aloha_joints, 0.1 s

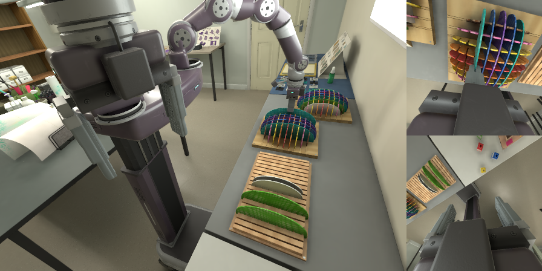R joints 36 -8 19 115 0 55 -10, 290 -352 476, 0 0 -100, -43 -90 0, 94. L joints 30 64 21 65 0 30 -33, 469 421 130, 0 0 -100, -6 -100 0, 2. Torso joints 949. Base. Camera 451 -490 613, -39 72 -58, 91 39 -13
[0.516, 1.114, 0.374, 1.127, -0.005, 0.526, -0.576, 0.02, 0.620, -0.143, 0.334, 1.998, 0.002, 0.957, -0.180, 1.00, 0.949, 0.000, 0.000, 0.000]

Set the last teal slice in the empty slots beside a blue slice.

[0.516, 1.137, 0.375, 1.112, -0.009, 0.513, -0.571, 0.00, 0.621, -0.145, 0.334, 2.000, 0.001, 0.957, -0.181, 1.00, 0.949, 0.000, 0.000, 0.000]
